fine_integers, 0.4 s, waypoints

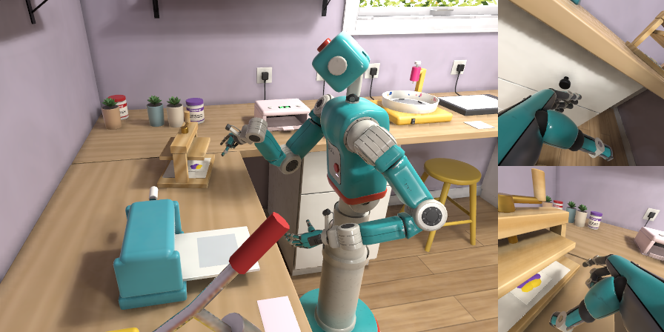R 415 -165 886, 67 -9 -74, -7 -100 6, 47, tips 10 -8 80, 10 70 80, 4 28 49, -7 27 43, -15 26 39. L 227 102 727, 20 -96 -19, -89 -26 36, 63, tips 10 8 81, 14 -69 82, 3 -70 83, -8 -70 80, -19 -69 68. Camera 528 893 1360, -17 -88 -45, -98 19 0
41483,-16543,88614,28557,-657,11056,4702,976,-777,7972,996,6984,8039,397,2845,4873,-674,2667,4315,-1452,2588,3894,22738,10234,72747,16542,-8849,9981,6340,994,757,8135,1394,-6941,8211,261,-6972,8271,-830,-7025,8021,-1857,-6864,6761

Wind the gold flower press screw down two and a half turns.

44959,-18634,98328,26135,5681,10137,4670,981,-781,7970,1014,6894,8014,396,2846,4881,-677,2690,4288,-1412,2619,3848,22733,10241,72748,16548,-8867,9983,6340,993,756,8135,1394,-6941,8211,261,-6972,8271,-831,-7025,8021,-1857,-6864,6761
